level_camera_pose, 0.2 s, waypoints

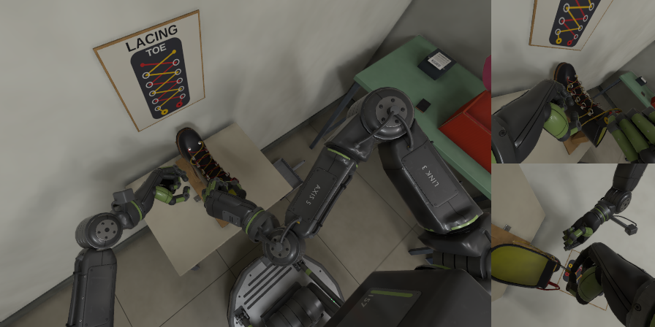R -2 552 208, -12 38 92, -99 2 -13, 0, tips 17 36 106, 19 52 108, 7 44 64, -10 42 57, -22 41 52. L -80 599 211, 87 46 16, 27 -18 -95, 5, tips 17 -32 106, 18 -62 108, 6 -43 74, -10 -40 66, -21 -39 59. Base. Camera 800, 10 90 42, 99 -11 0
R499638302488538592401502487000t500500500i500500500m500500500r500500500l500500500 L480650303587546516527482405005t500500500i500500500m500500500r500500500l500500500 B500500500

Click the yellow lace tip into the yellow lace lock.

R500638302481526595402501480001t501503499i501496498 L480650303587546516527482405006t500499500i500499500
